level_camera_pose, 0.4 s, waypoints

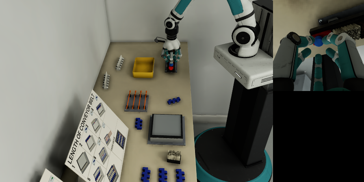R 157 948 1484, 0 100 0, 98 0 21, 37, tips 0 -27 147, 25 -8 146, 15 21 147, -16 21 147, -25 -8 147. Base. Camera 1056, -4 62 78, 100 6 0
R539737621500600500598500521037t500500500i500500500m500500500r500500500l500500500 B500500500

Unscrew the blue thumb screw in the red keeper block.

R539744621500600500598500520037t500500501
